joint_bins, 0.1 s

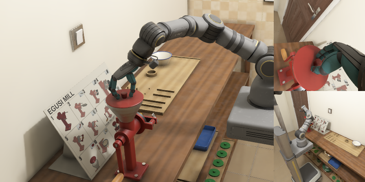R joints -4 59 89 69 94 -74 -132, 464 404 320, -1 0 -100, 87 50 -1, 29, tips 12 19 104, 18 61 105, 3 60 105. Torso joints 580. Base. Camera -53 1353 909, 39 -79 -47, -91 -41 -8

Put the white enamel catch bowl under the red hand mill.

129 126 129 128 128 126 129 95 128 128 128 128 128 128 128 128 128 128 128 128 128
